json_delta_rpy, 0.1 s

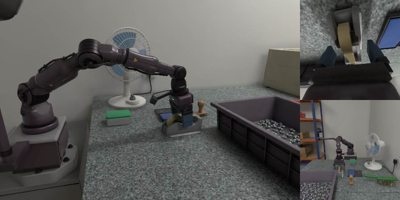R 536 -110 54, 14 1 -99, -6 100 0, 86. Camera 253 -760 361, 22 92 -32, 97 -23 0

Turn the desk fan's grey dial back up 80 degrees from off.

{"arm": {"position": {"x": -1.6, "y": 4.9, "z": 17.7}, "rotation": {"roll": -0.2, "pitch": 1.0, "yaw": -0.5}}}
